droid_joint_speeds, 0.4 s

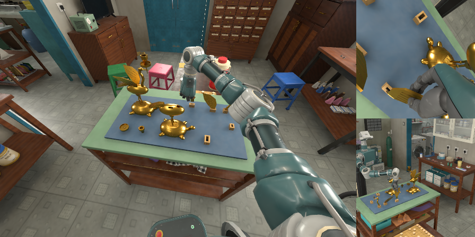R joints 76 24 -62 52 75 -102 -146, 681 -173 122, 50 1 -87, -85 19 -49, 0, tips 16 39 124, 24 53 126, 8 52 125, -10 40 64, -21 39 57. Torso joints 647. Base. Camera 132 -17 585, 64 -11 -76, -18 -98 0

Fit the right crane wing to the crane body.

[0.27, 0.11, -0.14, 0.44, 0.35, -0.22, 0.43, 1.00, 0.001, 0.004, -0.004, 0.000, -0.001, 0.001, -0.001, -0.005, -0.004, 0.000, 0.000, -0.010, 0.001, 0.000, -0.006, 0.002, 0.000, 0.000, 0.000]
